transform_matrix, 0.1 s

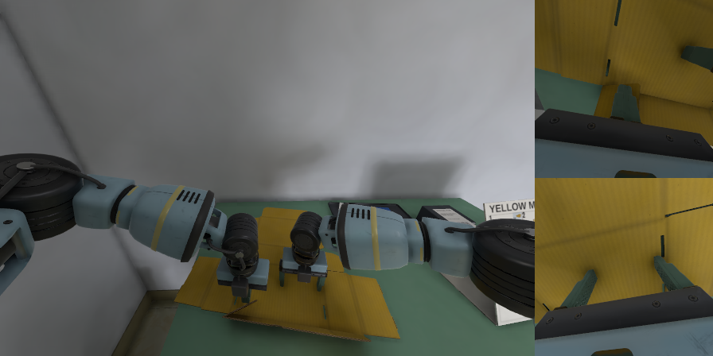R 516 -52 15, 1 0 -100, -2 -100 0, 95. L 443 92 53, 0 1 -100, -1 -100 -1, 0. Base. Camera 189 10 530, 88 10 -46, 11 -99 0
right matrix: 1.000 -0.017 0.014 0.516 -0.017 -1.000 -0.001 -0.052 0.014 0.001 -1.000 0.015; gripper: 0.095
left matrix: 1.000 -0.012 -0.004 0.443 -0.012 -1.000 0.005 0.092 -0.004 -0.005 -1.000 0.053; gripper: 0.000
base: 0.000 0.000 0.000

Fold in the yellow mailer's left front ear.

right matrix: 1.000 -0.005 0.006 0.514 -0.005 -1.000 -0.009 -0.053 0.006 0.009 -1.000 -0.001; gripper: 0.096
left matrix: 1.000 -0.012 -0.005 0.433 -0.012 -1.000 0.002 0.072 -0.005 -0.002 -1.000 0.036
